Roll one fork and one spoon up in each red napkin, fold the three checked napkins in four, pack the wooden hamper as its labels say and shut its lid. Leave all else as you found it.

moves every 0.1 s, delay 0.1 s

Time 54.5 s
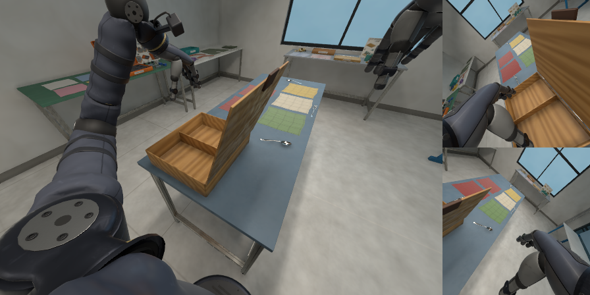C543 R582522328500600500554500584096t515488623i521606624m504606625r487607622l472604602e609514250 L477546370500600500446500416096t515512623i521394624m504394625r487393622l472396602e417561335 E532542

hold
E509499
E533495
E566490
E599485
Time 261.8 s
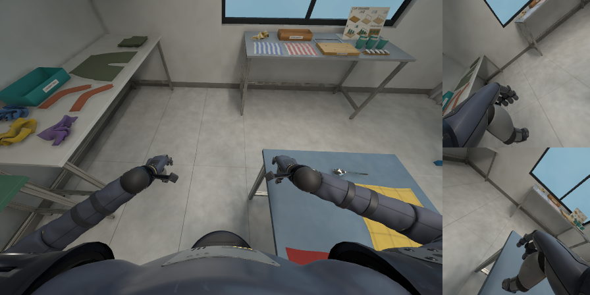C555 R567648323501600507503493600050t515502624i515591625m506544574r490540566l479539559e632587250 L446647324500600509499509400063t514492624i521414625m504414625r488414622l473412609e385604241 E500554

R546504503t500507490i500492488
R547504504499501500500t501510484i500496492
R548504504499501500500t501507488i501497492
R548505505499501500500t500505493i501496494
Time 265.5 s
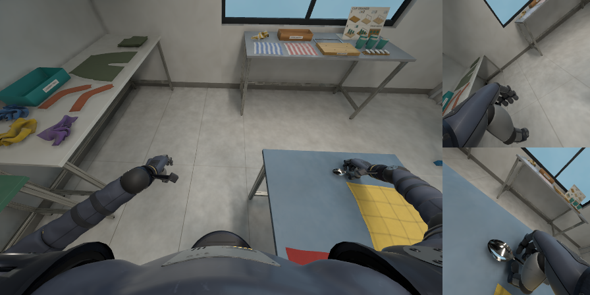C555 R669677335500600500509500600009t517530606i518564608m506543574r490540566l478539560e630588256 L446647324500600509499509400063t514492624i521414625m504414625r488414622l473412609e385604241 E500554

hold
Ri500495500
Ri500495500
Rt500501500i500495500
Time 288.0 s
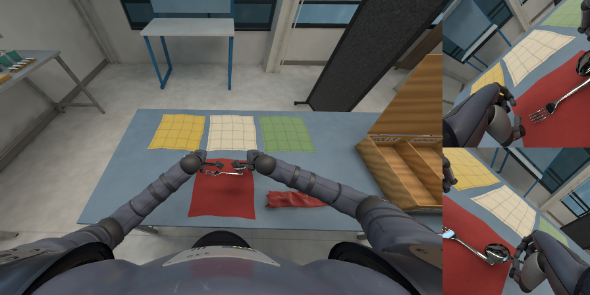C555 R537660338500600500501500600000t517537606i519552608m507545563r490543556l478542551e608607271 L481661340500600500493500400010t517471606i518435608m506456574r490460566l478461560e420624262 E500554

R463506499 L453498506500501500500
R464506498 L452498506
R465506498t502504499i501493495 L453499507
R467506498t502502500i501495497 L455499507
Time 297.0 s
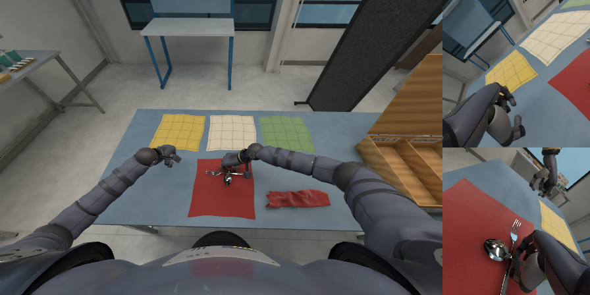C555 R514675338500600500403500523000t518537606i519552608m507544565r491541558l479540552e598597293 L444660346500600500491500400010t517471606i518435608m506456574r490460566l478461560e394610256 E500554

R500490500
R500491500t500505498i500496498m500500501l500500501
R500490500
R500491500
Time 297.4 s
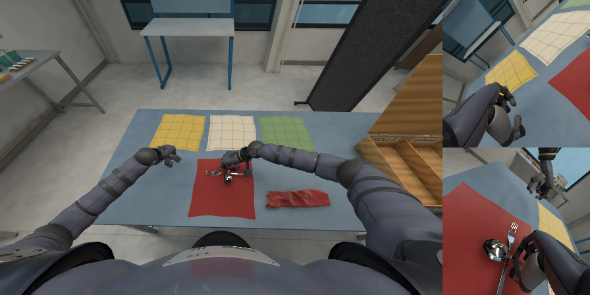C555 R514671338500600500403500523000t518537607i520551608m507545565r490542558l478541553e599595294 L444660346500600500491500400010t517471606i518435608m506456574r490460566l478461560e394610256 E500554

hold
hold
hold
R500499499500502501500
R499499499500506501500
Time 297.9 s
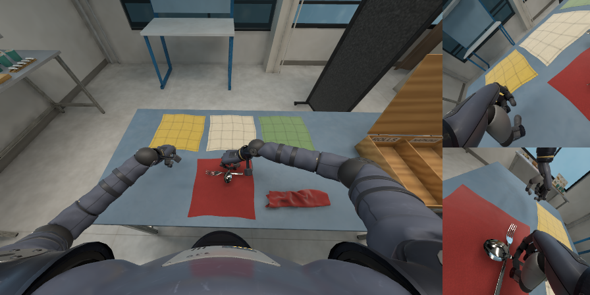C555 R514669339500600500403500523000t517537607i519552608m507545565r490542558l478541553e600594294 L444660346500600500491500400010t517471606i518435608m506456574r490460566l478461560e394610256 E500554

R499500499500508500500
R499500499500509500500
R499499499500510500500
R499499499500511500500
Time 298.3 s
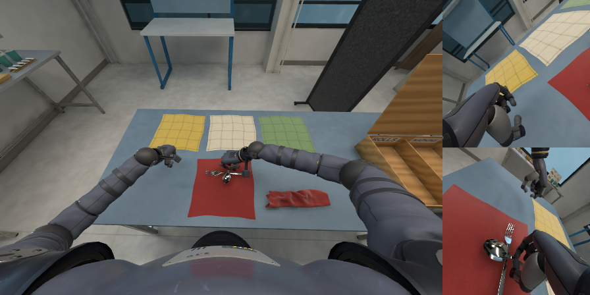C555 R514669338500600500405500532000t517537607i519552608m507545565r490542558l478541553e601595292 L444660346500600500491500400010t517471606i518435608m506456574r490460566l478461560e394610256 E500554

R499500499500511500500
R499500499500512500500
R498500499500513500500
R497500499500513500500
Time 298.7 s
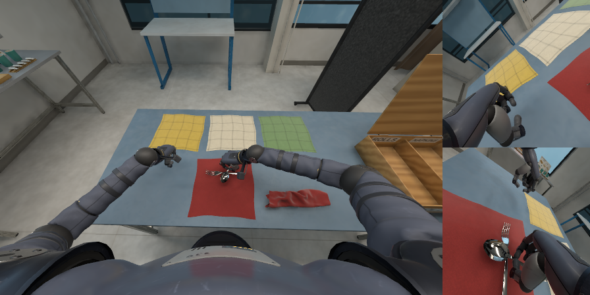C555 R513669338500600500413500549000t517537607i519552608m507545565r490542558l478541553e602598289 L444660346500600500491500400010t517471606i518435608m506456574r490460566l478461560e394610256 E500554

R497500498500513500500
R497500498500514499500
R497499499500514499500e495511492
R497499500500514500500
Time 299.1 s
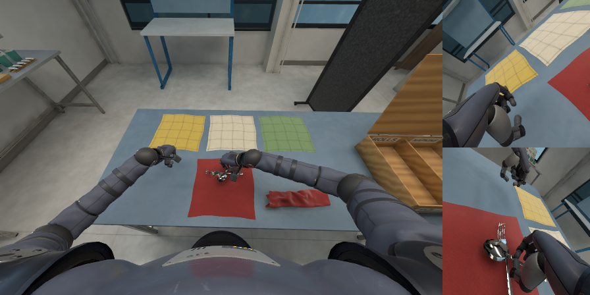C555 R512669337500600500424500565000t517537607i519552608m507545565r490542558l478541553e600603285 L444660346500600500491500400010t517471606i518435608m506456574r490460566l478461560e394610256 E500554

R497500500501515500500
R496500499500515500500
R496499499500515500500
R497500499500515500500
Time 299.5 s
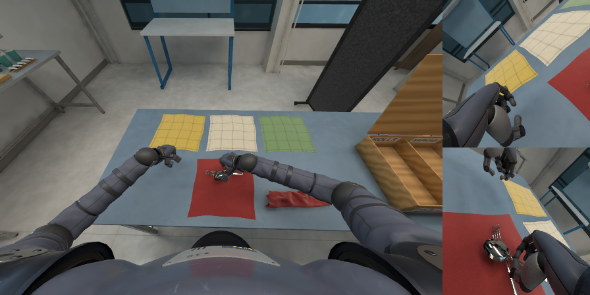C555 R511668337500600500440500580000t517537607i519552608m507545565r490542558l478541553e597608282 L444660346500600500491500400010t517471606i518435608m506456574r490460566l478461560e394610256 E500554

R496500498500514500500
R496500499500514500500
R496500500501514499500
R497500500500513499500e488507497
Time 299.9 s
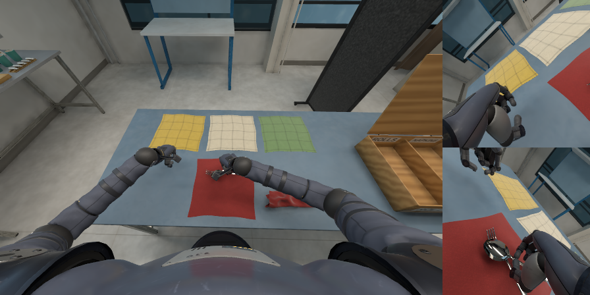C555 R509668337499600500459500591000t517537607i519552608m507545565r490542558l478541553e592614278 L444660346500600500491500400010t517471606i518435608m506456574r490460566l478461560e394610256 E500554

R496500499500512500500
R497500499500512500500
R497500499500512500500
R497500500500511500500t502504498m500500501r500500501
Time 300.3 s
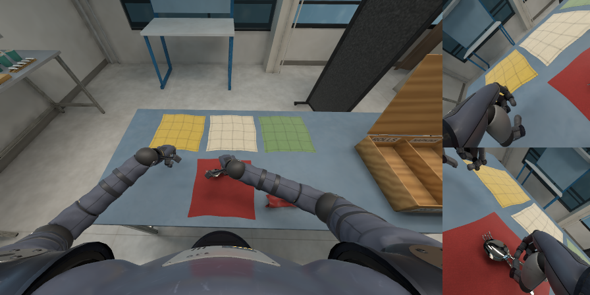C555 R508669337500600500477500597000t517537607i519552608m507545565r490542558l478541553e587617276 L444660346500600500491500400010t517471606i518435608m506456574r490460566l478461560e394610256 E500554

R497502500500510500500
R497505500500509499500
R498512500500508499500
R498517500500507500500
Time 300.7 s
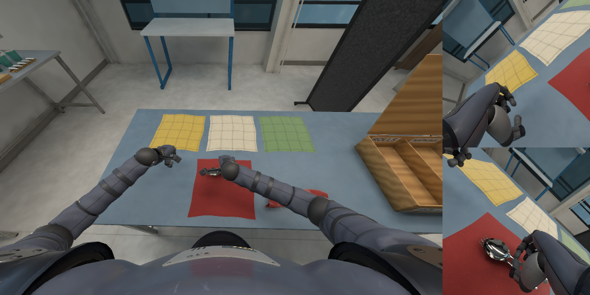C555 R507670337500600500493500600000t518537607i519551608m507545566r490542559l478541553e581620275 L444660346500600500491500400010t517471606i518435608m506456574r490460566l478461560e394610256 E500554

R499513499
hold
R500501500
hold
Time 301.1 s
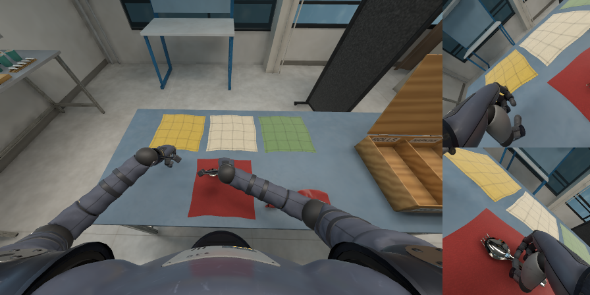C555 R506675337500600500499500600000t518537607i519551608m507545566r490542559l478541553e578622273 L444660346500600500491500400010t517471606i518435608m506456574r490460566l478461560e394611256 E500554

R500500500
Rt501503498i501498498
R500501500t500501500i500499500
R500502500t500499500i500501500
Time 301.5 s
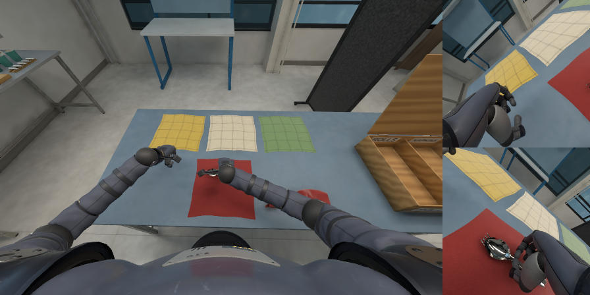C555 R506675337500600500499500600000t518537607i519552608m507545566r490542559l478541553e578622273 L444660346500600500491500400010t517471606i518435608m506456574r490460566l478461560e394610256 E500554

Rt500497500i499502500
Rt500496500i499504500
Rt500495501i499506500
R500500500500501500500t500491501i499511500m500499503r500499503l500499502
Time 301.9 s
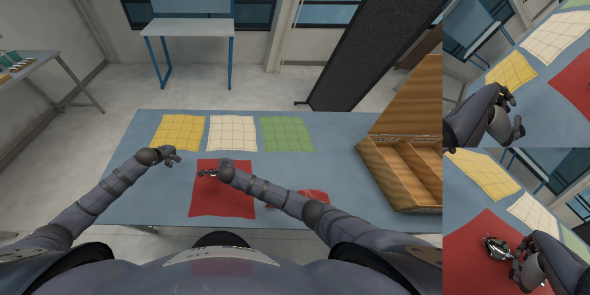C555 R506675337500600500499500600000t518535606i519554608m507545566r490542559l478541553e578622273 L444660346500600500491500400010t517471606i518435608m506456574r490460566l478461560e394610256 E500554

Rt500496500i499509500m500499505r500498503l500499504
Rm500499505r500498503
Rm499500504r500499503l501499504
R501495500m499500503e503498504 L504500501
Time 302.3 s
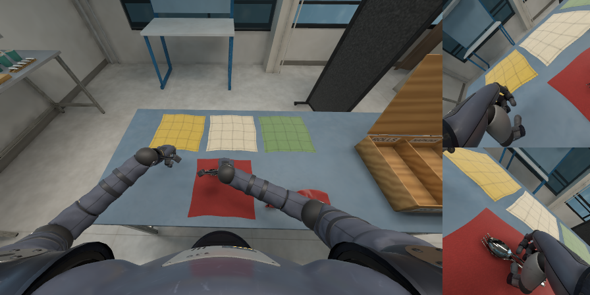C555 R506675337500600500500500600010t518529607i518564608m507543571r490540562l478540557e578622273 L444660346500600500491500400010t517471606i518435608m506456574r490460566l478461560e394610256 E500554

R501486500r500500502e505496506 L509501501
R502479500m500500501r500501501 L514501502
R503478500r500501501 L518501502
R505482501 L520501503
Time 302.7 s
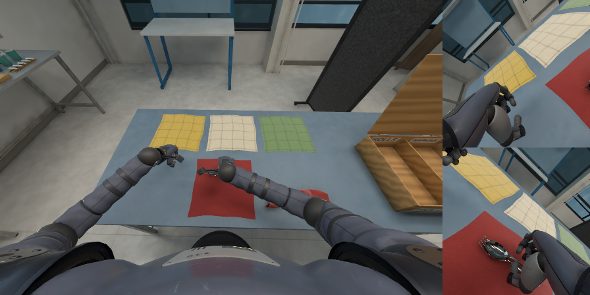C555 R506670337500600500500500600010t518529607i518565608m506543574r490540565l479539559e579620275 L448660346500600500491500400010t517471606i518435608m506456574r490460566l478461560e397612257 E500554

R508487502 L521500504501499500500
R514491504 L523500504
R519493506500499500500 L524501503
R525494509 L524501504
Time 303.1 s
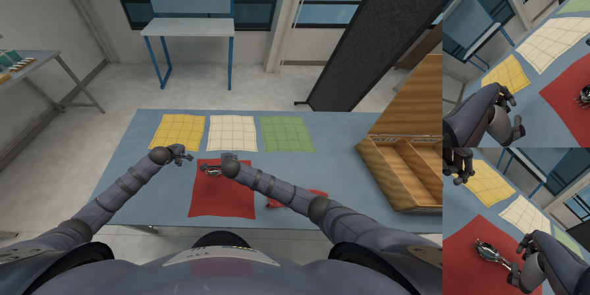C555 R510664338500600500500500600010t518529607i518565608m506543574r490540566l479539559e583619275 L457660348500600500492500400010t517471606i518435608m506456574r490460566l478461560e404616261 E500554

R529495511 L523501504e516505511
R531497512 L522501503500499500500e515504510
R532497513 L520501503
R531498512 L518500503
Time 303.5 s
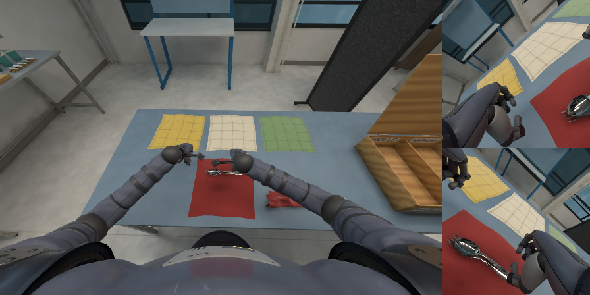C555 R522662342500600500499500600010t518529607i518565608m506543574r490540566l479539559e592616275 L466661349500600500492500400010t517471606i518435608m506456574r490460566l478461560e410619265 E500554

R529499511e521489499 L515500502
R520500508 L510500501
R509500503
hold
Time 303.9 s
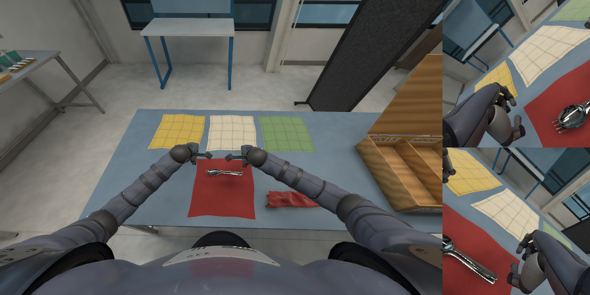C555 R533661346500600500499500600010t518529607i518565608m506543574r490540566l479539559e600611274 L473661350500600500493500400010t517471606i518435608m506456574r490460566l478461560e415620267 E500554

L499500500
hold
R500500500
hold
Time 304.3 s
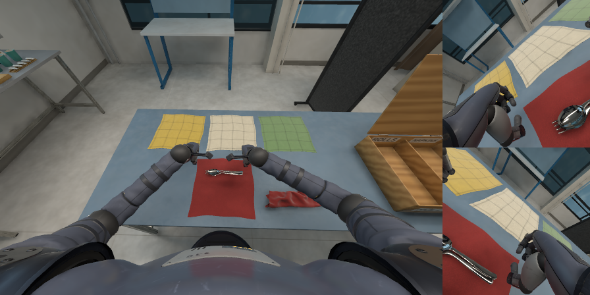C555 R534661346500600500499500600010t518529607i518565608m506543574r490540566l479539559e601611274 L473661350500600500492500400010t517471606i518435608m506456574r490460566l478461560e416620267 E500554

Rt500497505i499505507m500501505r500500502
Rt500485514i498518515m499504522r500499515l501498506
Rt499471517i500531516m498526544r498510540l500502529
Rt500469511i502530508m498549543r496545552l496528546
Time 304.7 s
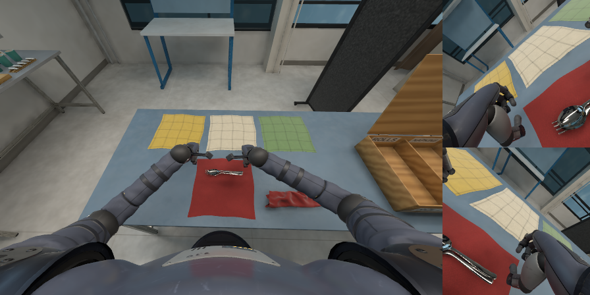C555 R534661346500600500499500600020t518524614i516573617m506543582r490539571l479538561e600611274 L473661350500600500492500400010t517471606i518435608m506456574r490460566l478461560e416620267 E500554

Rt499476502i504516500m499557525r497559537l493557537
Rt498488498i504508498m500531506r499552513l494556513
Rt498494499m500517500r501525500l497536495
Rt498497499r501511498l499515494
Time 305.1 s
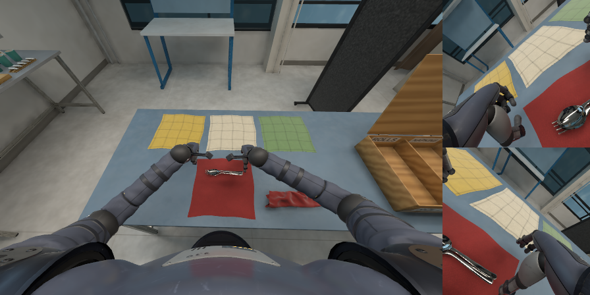C555 R534661346500600500499500600094t517491624i520601626m504600626r487596623l473588609e600611274 L473661350500600500492500400010t517471606i518435608m506456574r490460566l478461560e416620267 E500554

R500500500l499507496
Lt500501502i500498503m500500502
Rr500501500 Lt501509511i498488512m499500514r500501506l501500502
Lt502521517i500473517m498484537r499498529l502504516
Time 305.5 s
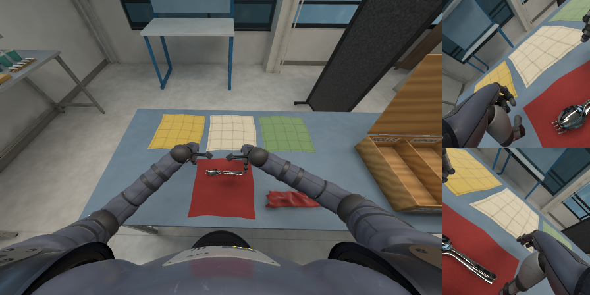C555 R534661346500600500499500600096t515488623i521605624m504606626r488606622l472602603e600611274 L473661350500600500492500400011t517471607i518434609m506456574r490460566l478461560e416620267 E500554

Lt498535514i502466511m498452546r497469552l498485541
Lt497531505i504475502m499442532r498442546l493452544
Li504489499m500462513r499444523l492439524
Lt499507498i502497499m500481500r500468503l495457502
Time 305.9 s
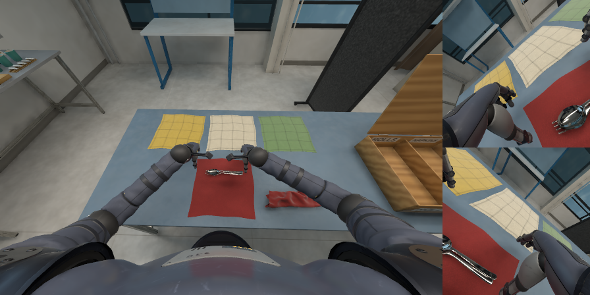C555 R534661346500600500499500600096t515488623i521605624m504606626r487607622l472601604e600611274 L473661350500600500492500400073t517501625i518400626m504426621r489445612l479457593e416620267 E500554

Lm500491499r500485498l499477493
Lr500491499
Rt500507502i500497501m500497500r500497500l500498501 Lt500493501i500506501m500504500r500502499l501500500
R503502502i500495501m500495500r500495500 L503502501t500487503i500508502m500504500
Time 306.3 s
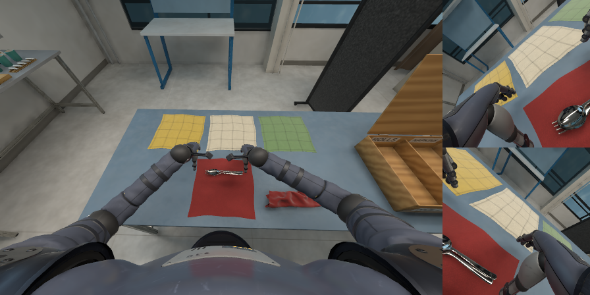C555 R534661346500600500499500600096t515488623i521605624m504606626r487607622l472601604e600611274 L473661350500600500492500400096t515512623i521394624m504395625r488397622l472399604e416620267 E500554

R506505504t500509501i500492501m500492500r500493500l500496502 L505505503499500500500t500495501i500505501r500501500l500499500
R508508506t500512500i500491500m500489500r500488500l500495502 L507508505499499500500t500491500i500510500m500508500r500506500l500503502
R508509506t500511500m500489500r500488500l500492503 L508510505t500491499i500511500m500513500r500510500l500508504
R508511506499501500500t500510500i500496498m500489500r500488500l499489502 L508511504t500491499i501510499m500513500r500512500l500510504
